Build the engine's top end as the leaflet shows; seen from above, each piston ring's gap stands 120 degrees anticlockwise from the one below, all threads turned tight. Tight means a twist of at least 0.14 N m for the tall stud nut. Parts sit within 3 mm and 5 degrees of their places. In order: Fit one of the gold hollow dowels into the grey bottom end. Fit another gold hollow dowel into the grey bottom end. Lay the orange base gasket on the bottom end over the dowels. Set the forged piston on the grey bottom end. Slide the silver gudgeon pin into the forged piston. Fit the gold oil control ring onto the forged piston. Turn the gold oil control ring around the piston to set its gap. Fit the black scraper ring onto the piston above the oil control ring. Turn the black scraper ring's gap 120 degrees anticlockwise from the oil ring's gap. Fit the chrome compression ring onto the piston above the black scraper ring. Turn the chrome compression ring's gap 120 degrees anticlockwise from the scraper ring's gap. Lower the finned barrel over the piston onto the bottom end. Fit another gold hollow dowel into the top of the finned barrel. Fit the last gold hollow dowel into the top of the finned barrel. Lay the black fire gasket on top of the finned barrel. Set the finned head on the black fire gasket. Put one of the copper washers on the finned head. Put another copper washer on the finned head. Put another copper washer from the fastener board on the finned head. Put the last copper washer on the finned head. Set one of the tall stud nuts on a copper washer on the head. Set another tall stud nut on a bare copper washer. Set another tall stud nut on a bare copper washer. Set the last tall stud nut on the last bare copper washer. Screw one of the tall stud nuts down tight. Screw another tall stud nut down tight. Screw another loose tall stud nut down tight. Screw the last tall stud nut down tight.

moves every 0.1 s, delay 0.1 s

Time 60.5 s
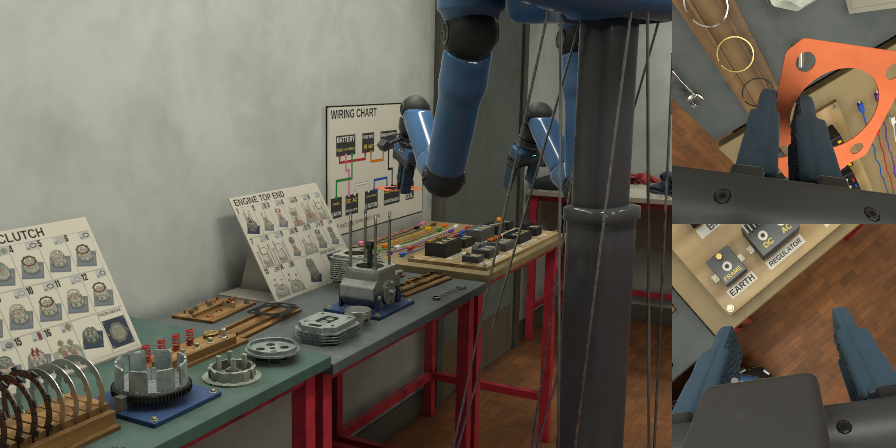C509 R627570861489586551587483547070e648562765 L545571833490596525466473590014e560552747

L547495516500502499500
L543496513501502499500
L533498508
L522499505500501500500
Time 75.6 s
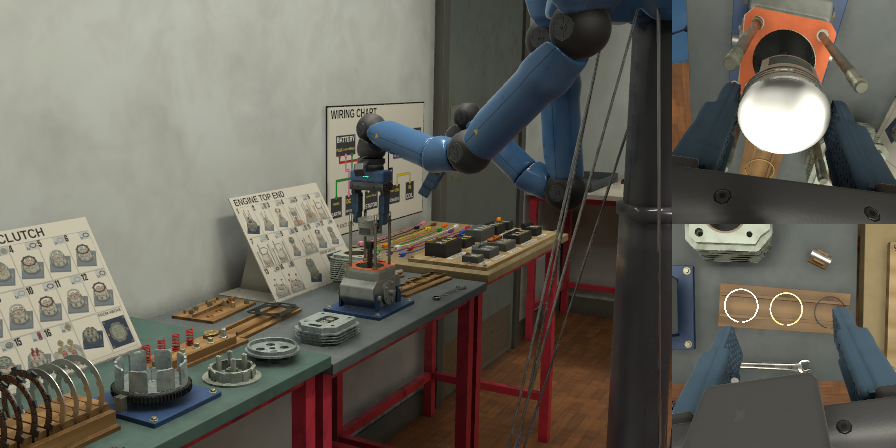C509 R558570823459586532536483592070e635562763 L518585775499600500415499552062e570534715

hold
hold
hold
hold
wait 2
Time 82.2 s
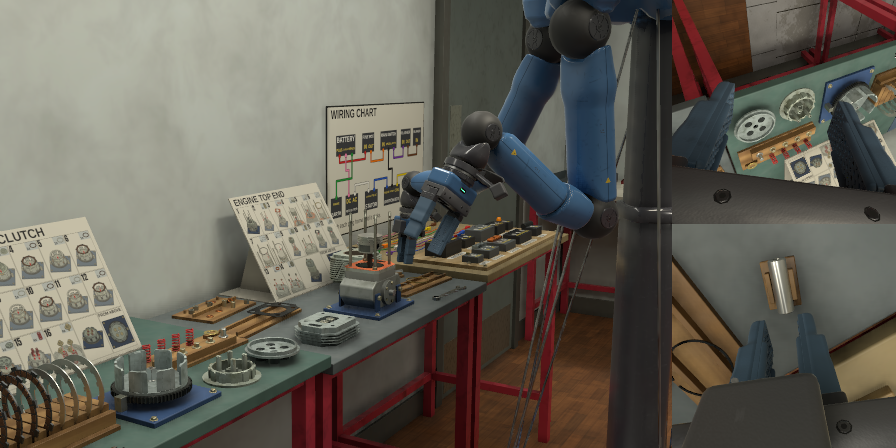C509 R547628864488599492444500583022e600552806 L536569628453585478440451437070e625562670

R498513501500499499500
R499511500 L500500500
R499509500
R500508500
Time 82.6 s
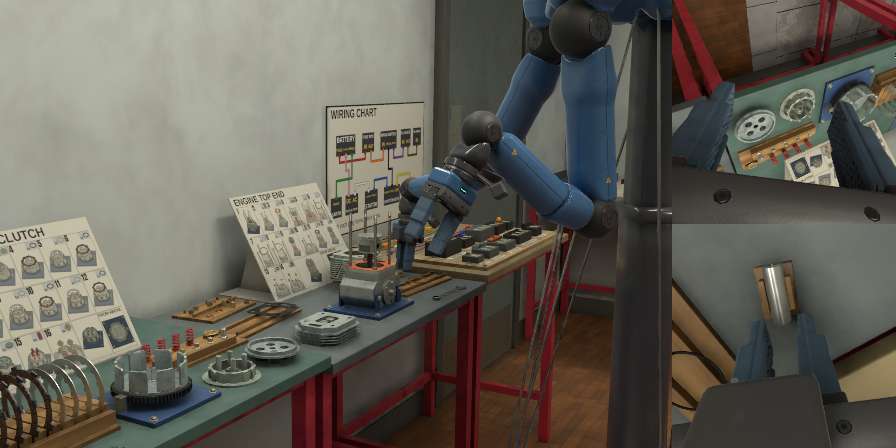C509 R546634865489599492443500582022e598551808 L536569628453585478440451437070e625562670

hold
hold
R500500500500500500478
hold
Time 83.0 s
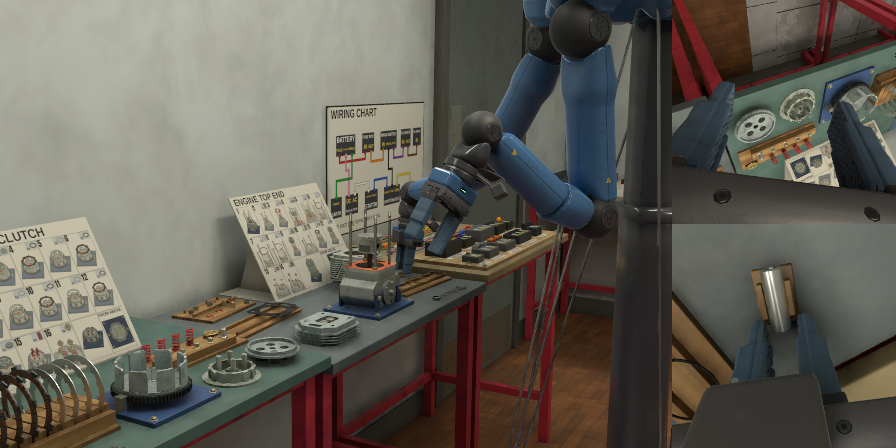C509 R546636865489599492443500582022e597550809 L536569628453585478440451437070e625562670

hold
hold
hold
hold
R500489500
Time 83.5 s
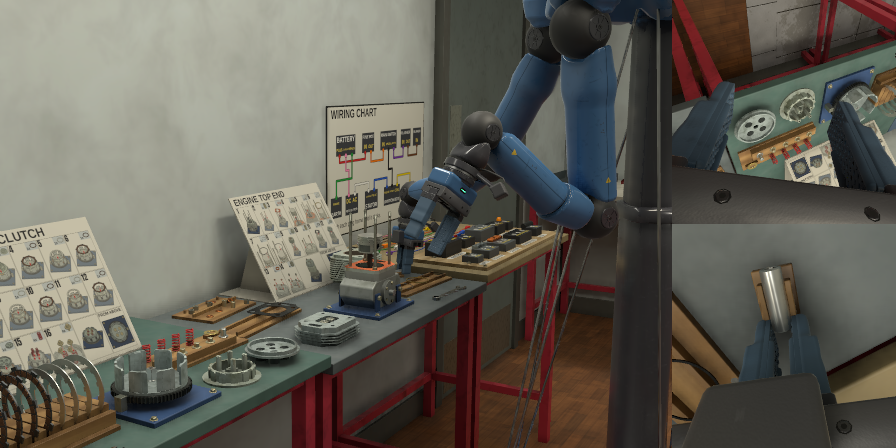C509 R546636865489599492443500582013e597550809 L536569628453585478440451437070e625562670

R501478499500501500500
R504470497499505499500
R508465494499510498500
R512461486500514497500
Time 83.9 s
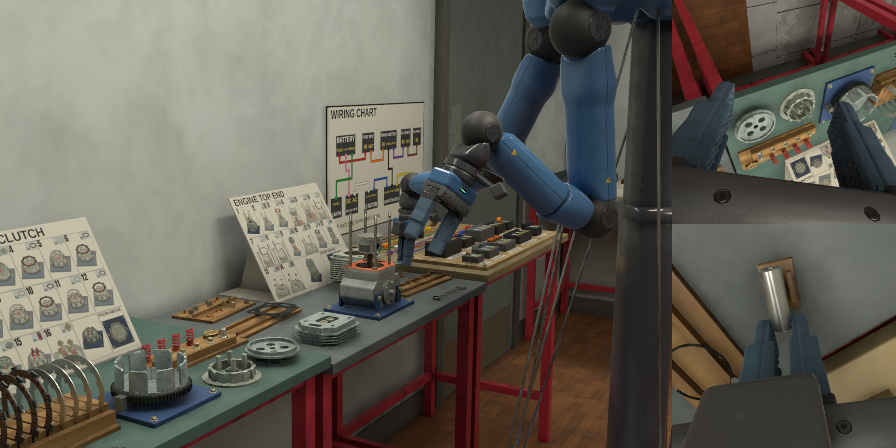C509 R546630864489599492445500583013e599552806 L536569628453585478440451437070e625562670

R514460476500516496500
R513463468500517496500
R512468462501517497500
R511474457501516498500
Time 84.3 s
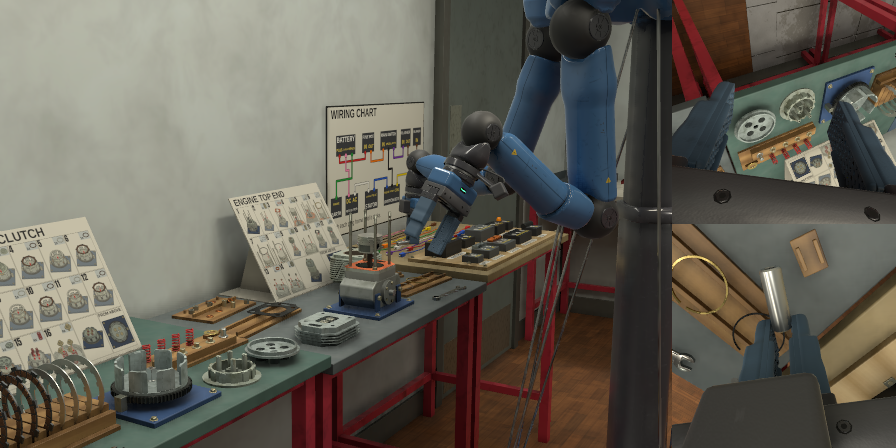C509 R552611855493600495467502594013e606558795 L536569628453585478440451437070e625562670

R510478454501516499500
R508482452501515499500
R506485451500514499500
R505487450500514500500
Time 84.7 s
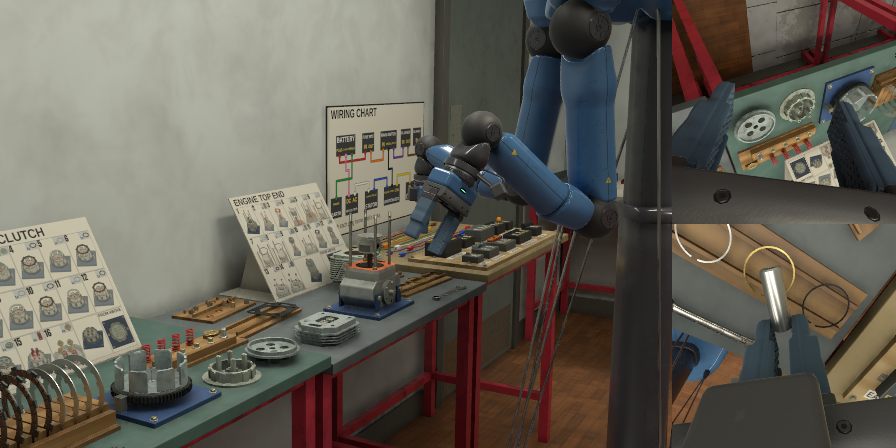C509 R557600835494600500491499600013e615562780 L536569628453585478440451437070e625562670

R503489449501514501500
R501492448501514501500
R499494448500514501500
R496496449500513502500
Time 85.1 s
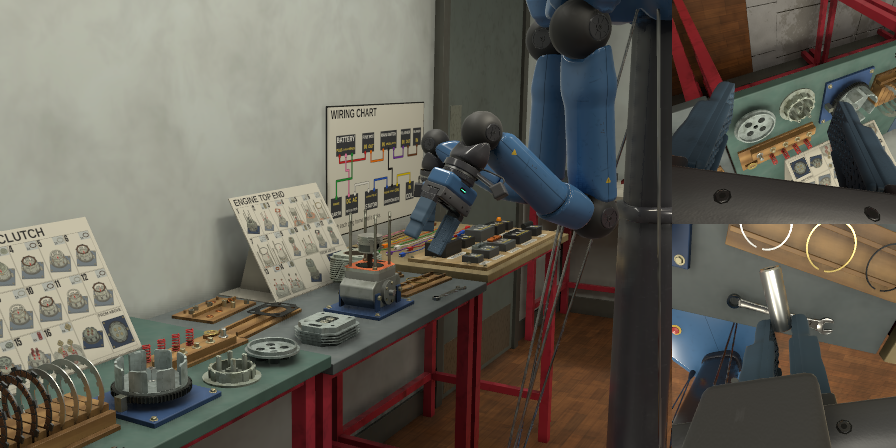C509 R559595812494600503512497599013e626563770 L536569628453585478440451437070e625562670

R493497449500512502500
R490499449499512502500
R487502449499512502500
R482504451499511503500
